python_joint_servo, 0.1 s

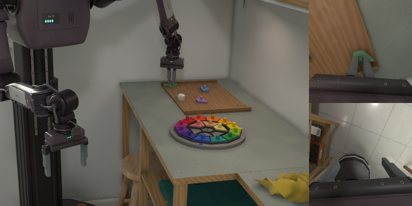R joints 7 -4 -1 92 -24 -100 24, 480 -168 811, 0 0 -100, 0 -100 0, 110. L joints 25 106 -127 78 12 26 -146, -41 688 815, 0 -1 -100, -78 -62 1, 12. Torso joints 776. Base. Camera 1632 -748 1465, -74 59 -33, 61 79 3
right.servo_j([0.125, -0.070, -0.011, 1.601, -0.413, -1.741, 0.428])
right.gripper.move(0.110)
left.servo_j([0.440, 1.854, -2.217, 1.366, 0.204, 0.459, -2.551])
left.gripper.move(0.012)
torso.move(0.776)
base.move(0.000, 0.000, 0.000)

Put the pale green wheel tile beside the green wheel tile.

right.servo_j([0.125, -0.070, -0.012, 1.601, -0.413, -1.741, 0.428])
left.servo_j([0.439, 1.853, -2.216, 1.365, 0.204, 0.460, -2.551])
left.gripper.move(0.000)
